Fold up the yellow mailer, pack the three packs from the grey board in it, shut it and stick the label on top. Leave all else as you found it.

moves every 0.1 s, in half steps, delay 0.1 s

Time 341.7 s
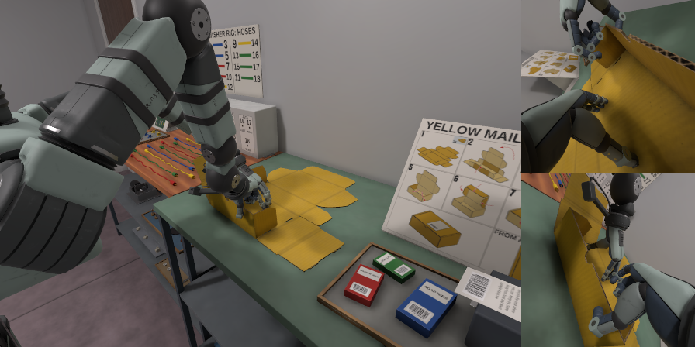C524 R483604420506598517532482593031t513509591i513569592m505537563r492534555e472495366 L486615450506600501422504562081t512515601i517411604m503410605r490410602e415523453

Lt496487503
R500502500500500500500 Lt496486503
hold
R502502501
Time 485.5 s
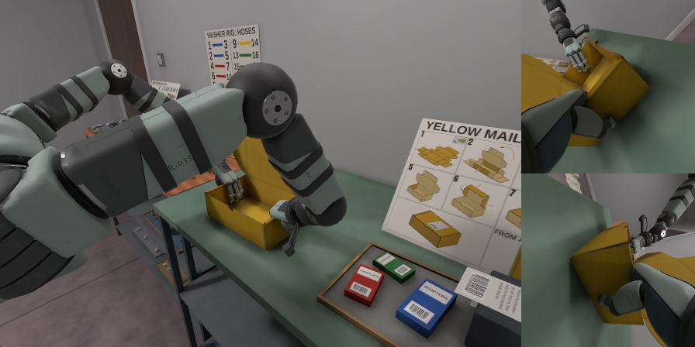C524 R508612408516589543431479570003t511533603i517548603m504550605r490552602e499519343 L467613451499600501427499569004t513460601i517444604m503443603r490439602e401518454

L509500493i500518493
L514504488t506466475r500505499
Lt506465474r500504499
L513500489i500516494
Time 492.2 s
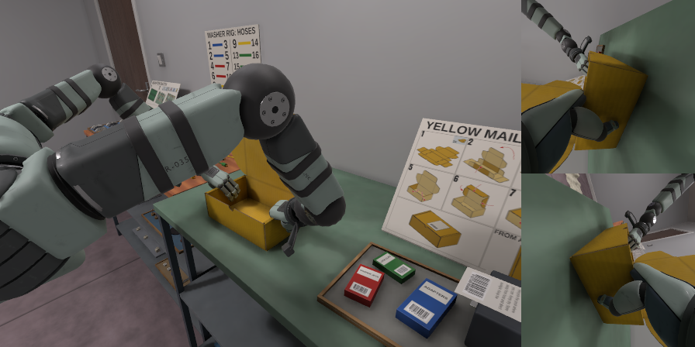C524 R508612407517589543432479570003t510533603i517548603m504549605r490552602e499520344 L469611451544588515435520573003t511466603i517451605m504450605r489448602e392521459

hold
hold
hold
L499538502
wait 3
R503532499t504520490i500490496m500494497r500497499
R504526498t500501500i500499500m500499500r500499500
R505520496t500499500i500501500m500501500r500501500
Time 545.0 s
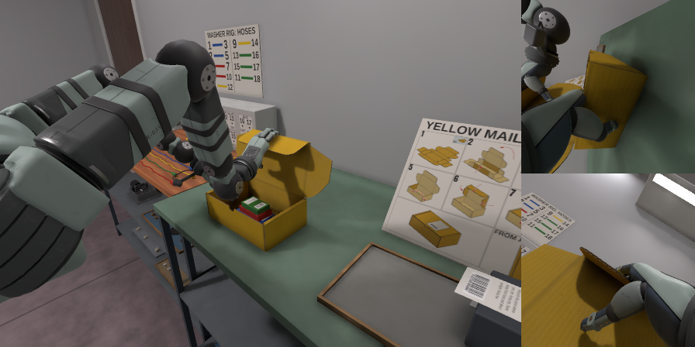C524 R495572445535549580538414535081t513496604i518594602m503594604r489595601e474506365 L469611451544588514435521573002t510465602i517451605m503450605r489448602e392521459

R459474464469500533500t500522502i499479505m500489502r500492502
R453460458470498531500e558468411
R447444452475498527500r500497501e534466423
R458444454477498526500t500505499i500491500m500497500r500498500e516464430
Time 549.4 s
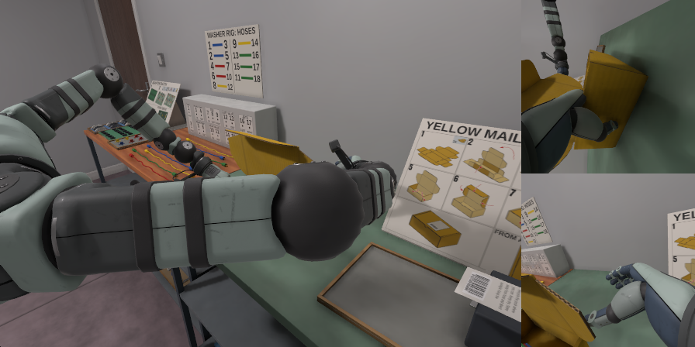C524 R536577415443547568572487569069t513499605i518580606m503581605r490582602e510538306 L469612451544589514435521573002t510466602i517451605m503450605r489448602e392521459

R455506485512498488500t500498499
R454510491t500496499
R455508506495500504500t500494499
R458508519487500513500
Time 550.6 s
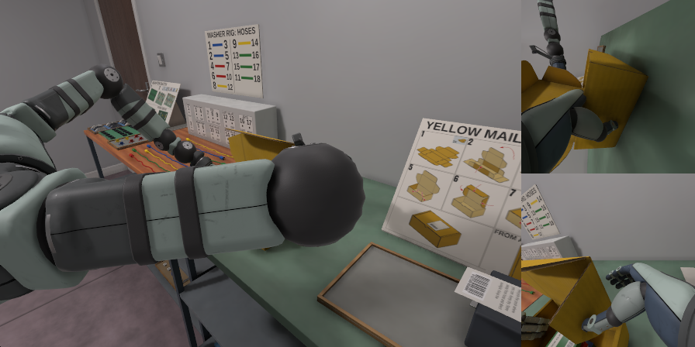C524 R518578421437547563572503570074t512494604i518580606m503581605r490582602e509534310 L469612451545588514435521573002t510465602i517451605m503450605r489448602e392521459

hold
Rt503503501
hold
Rt501503500i500498500m500498500r500498500
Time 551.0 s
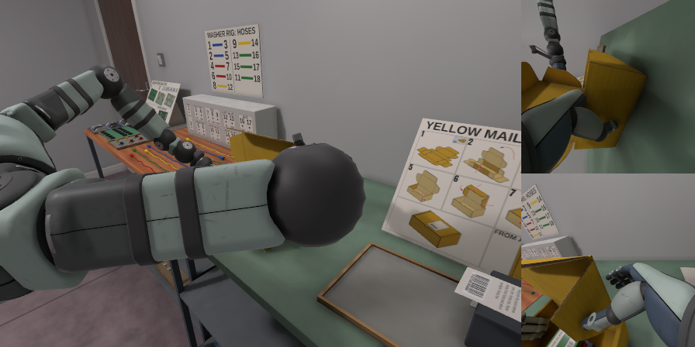C524 R518578421437547563572503570072t513496604i518580606m503581605r490582602e509534310 L469612451545588514435521573002t510465602i517451605m503450605r489448602e392521459

R495502509t500505500i500496500m500495500r500495500
R490502513i500496500
R489502514t500505500i500496500m500495500r500495500
R491502515t500505500i500496500m500495500r500495500
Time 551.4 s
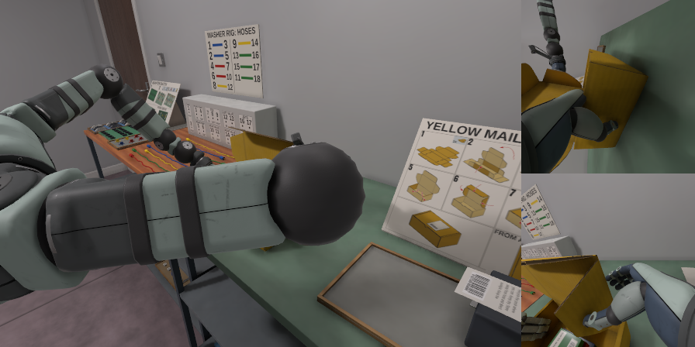C524 R517578422437546563572503570065t512500604i518577605m503577605r490578602e509534310 L470612451545588514435521573002t510465602i517451605m503450605r489448602e392521459

R494502515t501505500i500496500m500495500r500495500
R494500515t501499500i500496500m500495500r500495500
R495500516i500496500m500495500r500495500
R495502516i500496500m500495500r500495500
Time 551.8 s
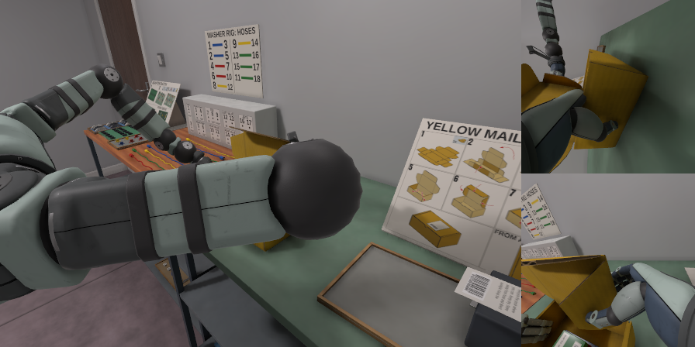C524 R515578425437547563572503570056t512502604i518572605m503571605r490571602e509533313 L470612451545588514435521573002t510465602i517451605m503450605r489448602e392521459

R498502515i500496500m500495500r500495500
R497502512i500495500m500495500r500495500
R500502512i500495500m500495500r500495500
R501502510i500495500m500495500r500495500
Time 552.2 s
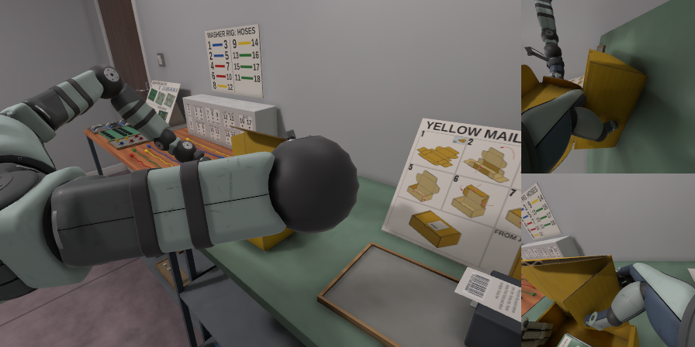C524 R515578427437547563572503570054t511500604i517567605m503565605r490566602e509533314 L470612451545588514435521573002t510465602i517451605m503450605r489448602e392521459

R502502508i500495500m500495500r500495500
R500502507i500495500m500495500r500495500
R502502508i500494500m500495500r500495500
Ri500494500m500495500r500495500
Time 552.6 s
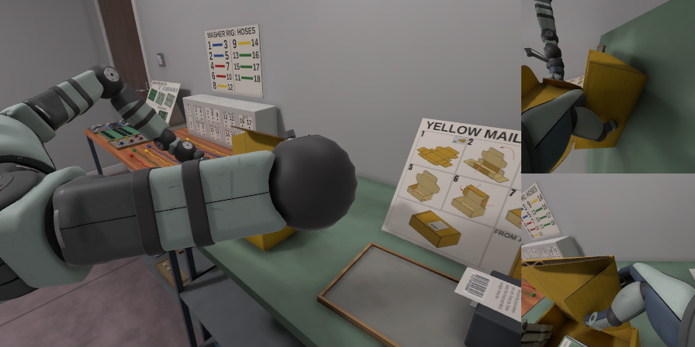C524 R515578428437546563572503570047t511500604i517560606m504558605r490559602e509534316 L470612451544588514435521573002t510465602i517451605m503450605r489448602e392521459

R501502505i500494500m500495500r500495500
R501502505i500494500m500495500r500495500
Ri500494500m500495500r500495500
Ri500494500m500495500r500495500
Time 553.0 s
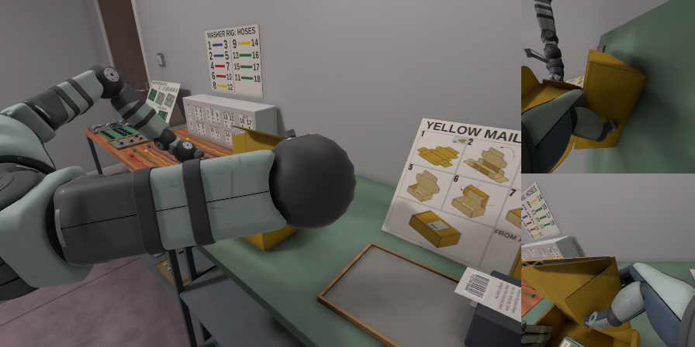C524 R515578428437546563572503570041t512500604i517554606m504553605r490554602e509534316 L470612451544588514435521573002t510465602i517451605m503450605r489448602e392521459

R500502504i500494500m500495500r500495500
Ri500494500m500495500r500495500
Ri500493500m500494500r500495500
R499502506t501503500m500496499r500495500
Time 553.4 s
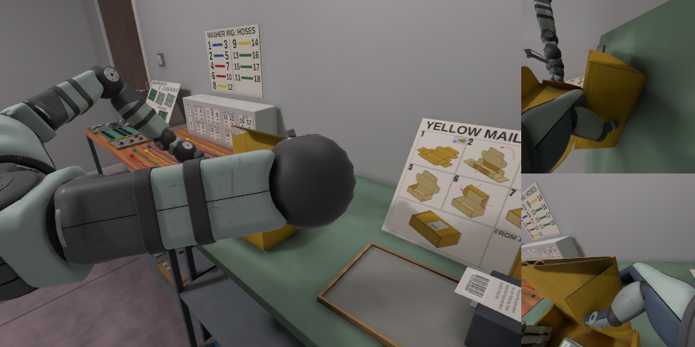C524 R515578429437546563572503570034t512500604i517546606m504546606r490547602e509534316 L470612451544588514435521573002t510465602i517451605m503450605r489448602e392521459

Rt501510501i500496498m500499499r500494500
R500502504t501511501
Rt501513500i500495498m500498499r500495500
Rt500512499i499494498m500497499r500497498
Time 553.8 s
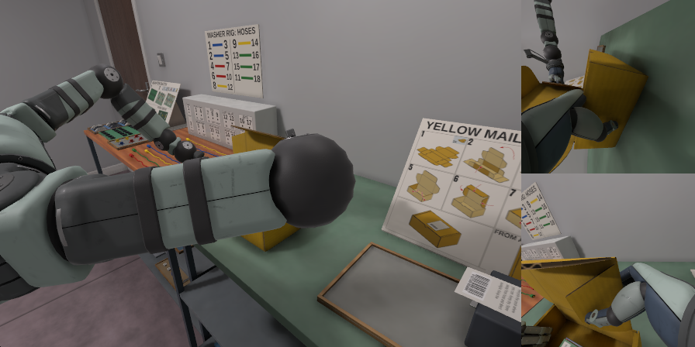C524 R515578429438547563572503569025t512505605i518542605m504544605r489542603e509534316 L470612451545588514435521573002t510465602i517451605m503450605r489448602e392521459

Rt500513499i499490497m500493499r501495498
Rt500513498i499490496m500492499r501495497
Rt501513498i499491496m500493499
Rt501514498i499493497
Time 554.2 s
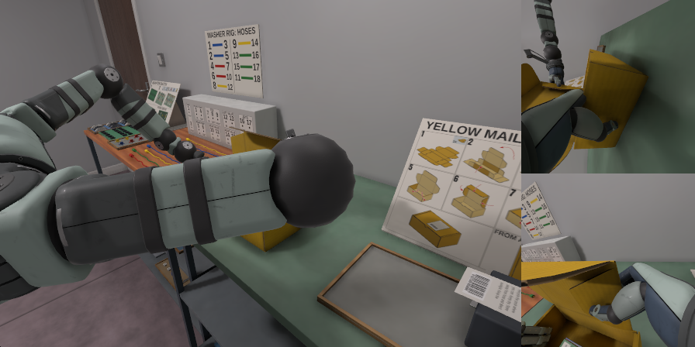C524 R515578429438547563572503569008t512516604i518536603m503537604r490538601e509534317 L470612451544588514435521573002t510465602i517451605m503450605r489448602e392521459

Rt501513498m501497499r501498499
Rt501511498
R502500501t500504499i501497499m500498499r500499500
R502500497t500499500i501500500m499500500r499500500
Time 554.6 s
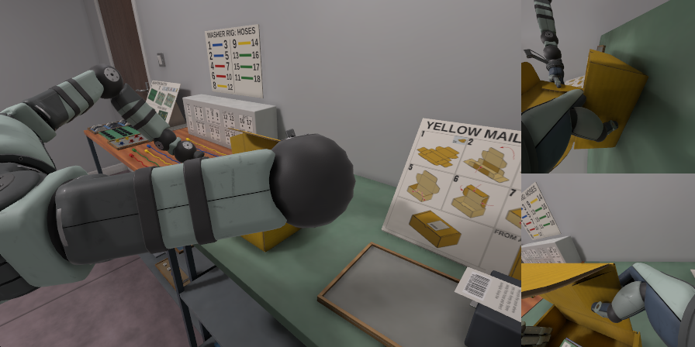C524 R515578429438546563572503569005t512518604i515535603m504536604r491537601e509534316 L470612451544588514435521573002t510465602i517451605m503450605r489448602e392521459

R504500489t500499500i500501500r500501500
R511500478t500499500i500501500m500501500r500501500
R516502470t501499500i500502500m500501499r500501500
R520502463t501499499i500506501m500502499r500503500
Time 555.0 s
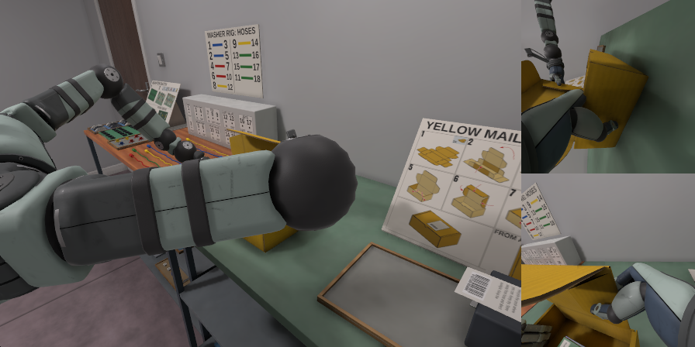C524 R516578426438546563572503569010t512515604i516536603m503538605r490539601e509533313 L470612451544588514435521573002t510465602i517451605m503450605r489448603e392521459

R532502454t501496499i500511500m499508499r499507500
R542502448t501494500i500522500m500515500r500515500
R538502460500494493500t500491500i501527499m501524499r500520500
R520500477500488481500t500491501i501525500m501520501r500519500
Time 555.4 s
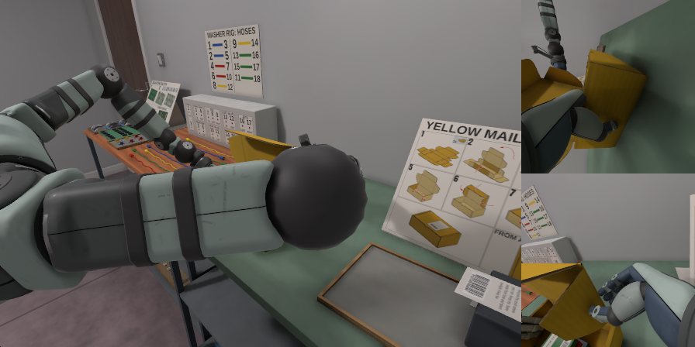C524 R522578417438547563572503569022t513511604i516545604m502545604r489546602e509533307 L470612451544588514435521573002t510465602i517451605m503450605r489448603e392521459

R506500490500484472500i501513501m501515501r500512500
R496500491501482468500t500498500i501504501r500508500
R490504489500478465500t500501500e499492495
R488504486500478465500t500503500
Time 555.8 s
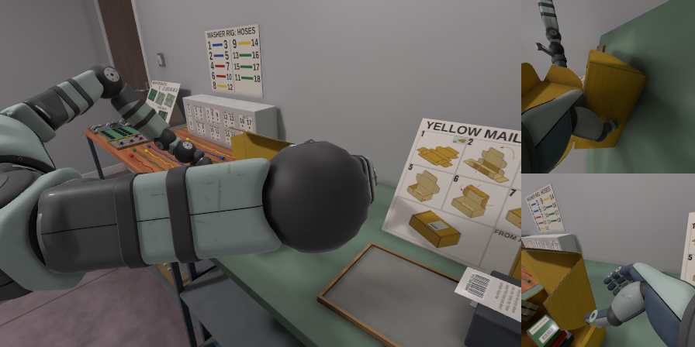C524 R524578413442559556562488577053t513503604i517568605m503567605r489566602e509531305 L470612451544588514435521573002t510465602i517451605m503450605r489448603e392521459

R484506484501478468500t500503500
R481504482501478468500t500503500
R477506480500478465500t500503500
R476508478500480465500t500503500
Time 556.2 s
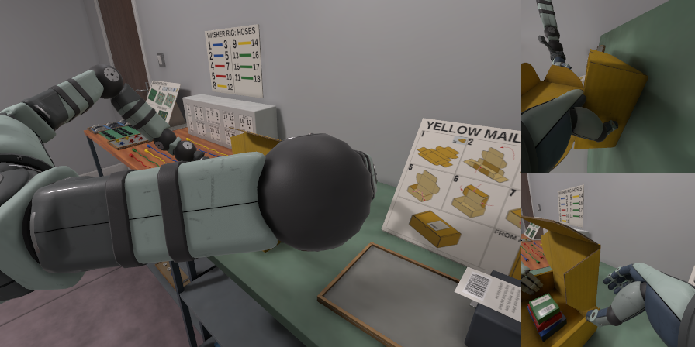C524 R521579408450572547544475586049t513506604i518568605m503568605r489567602e508528302 L470612451544588514435521573002t510465602i517451605m503450605r489448603e392521459

R476510478502480466500t500503500
R475510480502478466500t500503500
R475510480500478465500t500503500
R475510480499478467500
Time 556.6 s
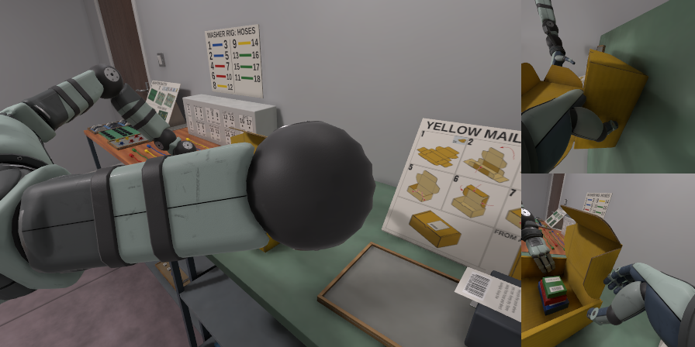C524 R517581404461582542526466590047t513509604i518568605m503568605r489567602e507526299 L470612451544588514435521573002t510465602i517451605m503450605r489448603e392521459

R475512480501480468500
R476512481501478468500
R479512485500478465500
R481512489500478465500
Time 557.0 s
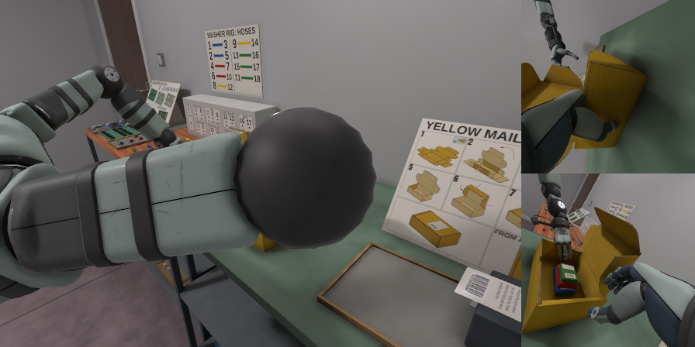C524 R512584399476589538503462592045t513510604i518568605m503568605r489567602e506523296 L470612451544588514435521573002t510465602i517451605m503450605r489448603e392521459

R485514491499478467500
R487514495500476469500e499494502
R486514501496474472500e500492512
R483516506494470475500
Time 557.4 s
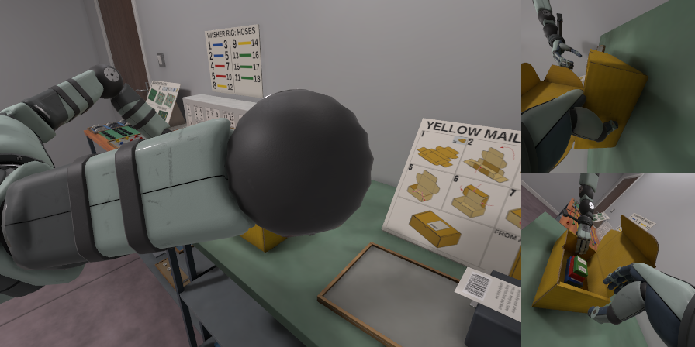C524 R509586396493593536479464591045t513511604i518568605m503568605r489567602e505520296 L470612451544588514435521573002t510465602i517451605m503450605r489448603e392521459

R479516511494468475500
R479518516494470475500
R477518519492470474500
R476520521491470476500
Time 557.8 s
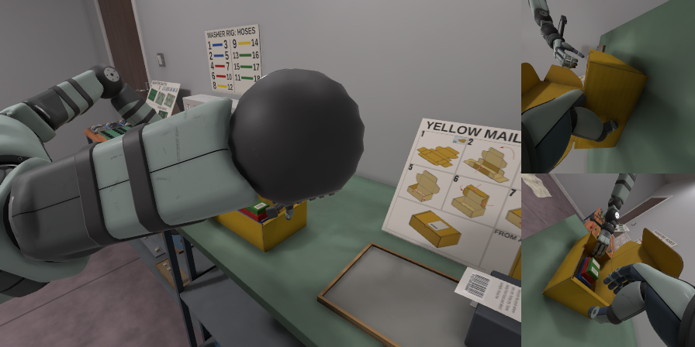C524 R505590398504595531451475584045t513511604i518568605m503568605r489567602e505516304 L470612451544588514435521573002t510465602i517451605m503450605r489448603e392521459

R482514515496478484500
hold
R499502502
hold
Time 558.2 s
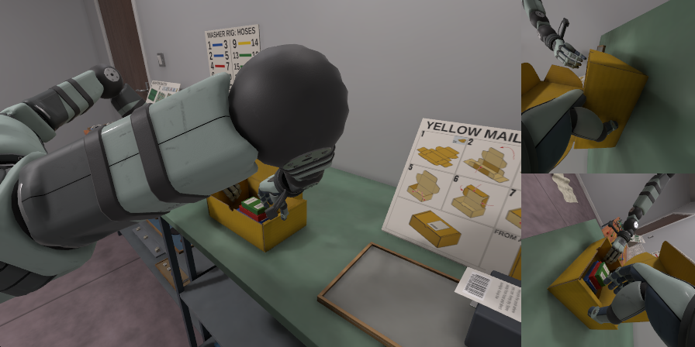C524 R502593400510595529439483577045t513511604i518568605m503568605r489567602e505514309 L470612451544588514435521573002t510465602i517451605m503450605r489448603e392521459

R501502503t500501500i500499500m500499500r500499500
R503520507505496496500t500505500i500495500m500496500r500496500
R506542510513490489500m500495500r500495500
R506554510518486485500t500505500i500495500m500495500r500495500
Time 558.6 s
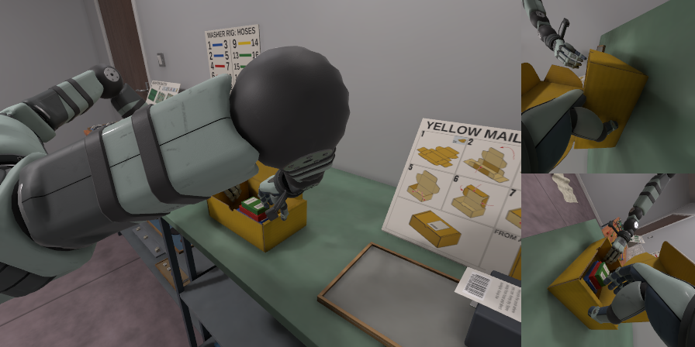C524 R502594400511595531438482576042t513512604i518566605m503567605r489566602e505515309 L470612451544588514435521573002t510465602i517451605m503450605r489448603e392521459

R508552510518486485500t500504500i500496500m500495500r500496500
R509546508513490489500t500504500i500496500m500496500r500496500
R508542510t500501500i500500501m500499500
R508538510t500505499i500498500m500499500
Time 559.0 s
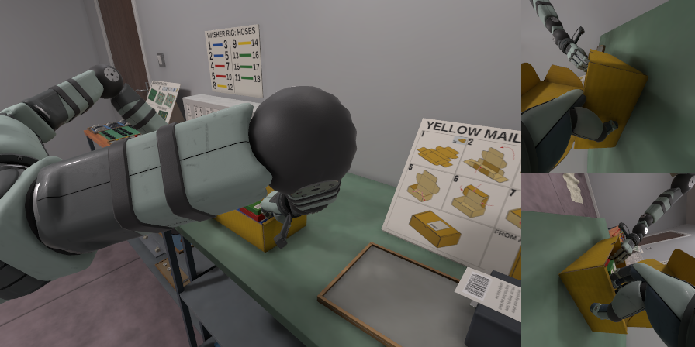C524 R504604402516589543430480568031t513517604i518560605m503560605r489561602e508523312 L470612451544588514435521573002t510465602i517451605m503450605r489448603e392521459

R507532509500500500500t499500500i500500501
R503520507t500502500i500498500
R502510504t501510498i500493498m500496499
Rt500500501i500499499m501500500
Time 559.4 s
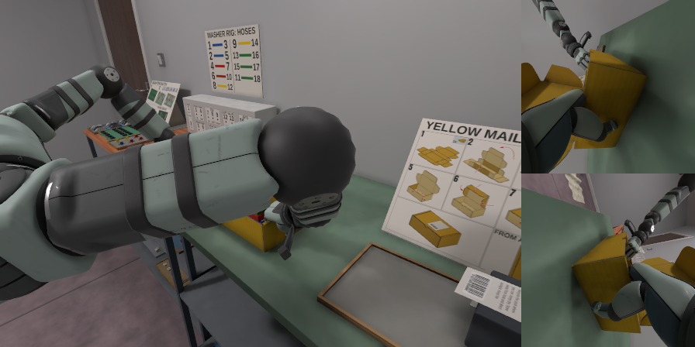C524 R505610404516589544429480568028t513519604i518560606m503560605r489559602e508527315 L470612451544588514435521573002t510465602i517451605m503450605r489448603e392521459

Rt500499500i500501500m500500501
Rt499497501i500502501m500500501
Rt500503500i500497501m500496500r500496500
Rt500504500m500494499
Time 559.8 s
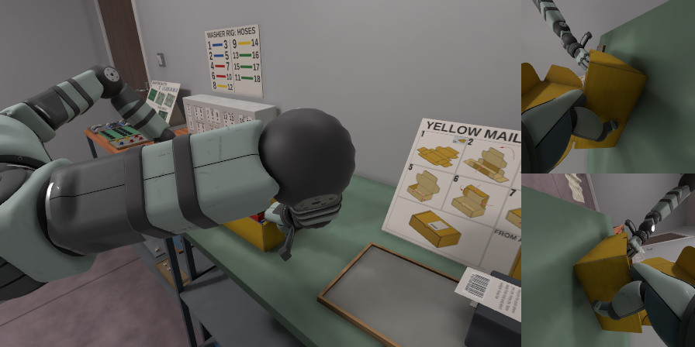C524 R505611403516589544429479568025t513521604i518558605m503559606r489559602e508527315 L470612451544588514435521573002t510465602i517451605m503450605r489448603e392521459

Rt500505500i500495500m500494500r500496500
Rt500504500i500494500m500495500r500496500
Rt500504500i500494500m500495500r500496500
Rt500504500i500494500m500495500r500496500
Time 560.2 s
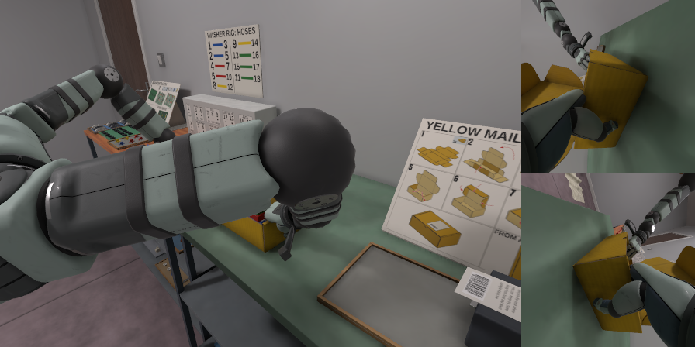C524 R505611403516589544429479568014t513526604i518553606m503552605r489554602e508527315 L470612451544588514435521573002t510465602i517451605m503450605r489448603e392521459

Rt500504500i500495500m500499500r500496500
Rt500504500i500499499r500496500
Rt500505498i500495498m500497498r500494500
Rt502522490i499485493m500492496r500497499
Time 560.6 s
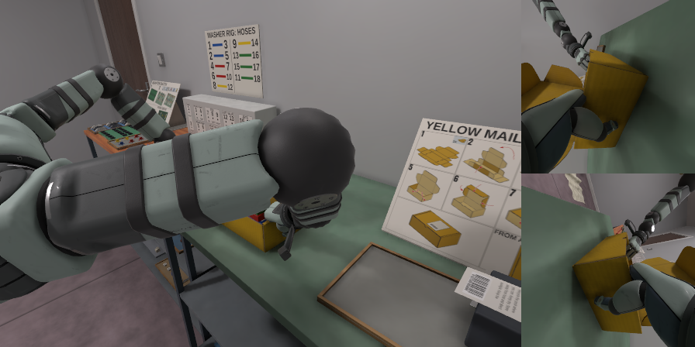C524 R505610404516589544429480568008t513529605i518549606m503550606r489550602e508527315 L470612451544588514435521573002t510465602i517451605m503450605r489448603e392521459

Rt505535479i498477488m501487494r501494497
R502500501500500500500t506540473i498474485m501486493r501492496
Rt506538474r501493497
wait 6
R499504502
R499508502
